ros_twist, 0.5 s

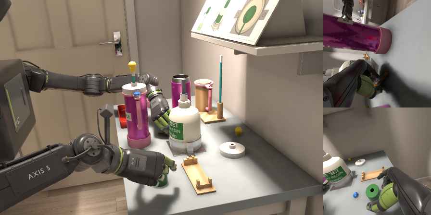R 470 -252 59, 31 67 -67, 91 -42 0, 51, tips 15 1 125, 15 92 126, 6 44 74, -10 40 66, -21 39 60. L 579 37 15, 54 -28 -79, 40 92 -5, 11, tips 15 -29 124, 15 -66 126, 7 -43 74, -10 -40 66, -21 -39 59. Base. Camera 382 -857 446, 17 92 -34, 98 -20 -5

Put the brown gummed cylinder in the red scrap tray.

right_twist: {linear: {x: 0.000, y: 0.000, z: 0.000}, angular: {x: 0.00, y: 0.00, z: 0.00}}
right_gripper: {position: 0.051}
right_thumb: {thumb_x: 0.000, thumb_y: 0.000, thumb_z: 0.000}
right_index: {index_x: 0.000, index_y: 0.000, index_z: 0.000}
right_middle: {middle_x: 0.000, middle_y: 0.000, middle_z: 0.000}
right_ring: {ring_x: 0.000, ring_y: 0.000, ring_z: 0.000}
right_little: {little_x: 0.000, little_y: 0.000, little_z: 0.000}
left_twist: {linear: {x: 0.001, y: 0.001, z: 0.001}, angular: {x: 0.00, y: 0.00, z: 0.00}}
left_gripper: {position: 0.000}
left_thumb: {thumb_x: 0.000, thumb_y: -0.014, thumb_z: 0.000}
left_index: {index_x: 0.003, index_y: 0.015, index_z: 0.000}
left_middle: {middle_x: 0.000, middle_y: 0.000, middle_z: 0.000}
left_ring: {ring_x: 0.000, ring_y: 0.000, ring_z: 0.000}
left_little: {little_x: 0.000, little_y: 0.000, little_z: 0.000}
cmd_vel: {linear: {x: 0.000, y: 0.000}, angular: {z: 0.000}}
